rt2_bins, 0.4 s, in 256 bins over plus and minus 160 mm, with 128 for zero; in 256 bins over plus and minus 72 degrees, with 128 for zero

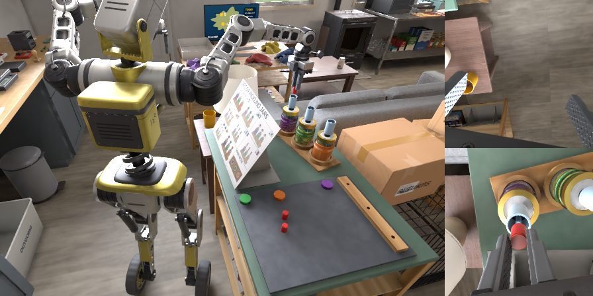R 450 -555 1035, 0 0 -100, -85 -53 0, 18. L 478 86 1156, 0 0 -100, 0 100 0, 110. Base. Camera -659 -343 1530, 78 8 -62, 11 -99 1

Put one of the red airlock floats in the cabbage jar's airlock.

0 128 128 116 128 128 128 254 128 128 128 128 128 128 0 128 128 128
